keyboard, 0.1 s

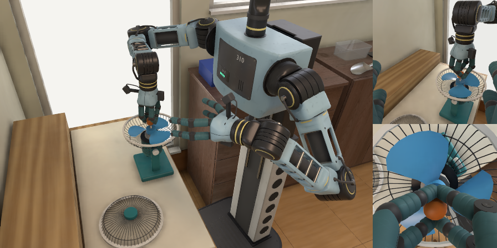R -116 641 897, 0 100 0, 23 0 97, 0, tips 19 -3 131, 19 7 131, -19 3 129, -19 -3 129. L 24 459 659, -77 15 62, 63 4 77, 112, tips 19 66 131, 19 -66 131, -19 -66 131, -19 66 131. Base. Camera 883, 1 59 81, 100 -2 0

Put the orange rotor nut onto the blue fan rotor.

-
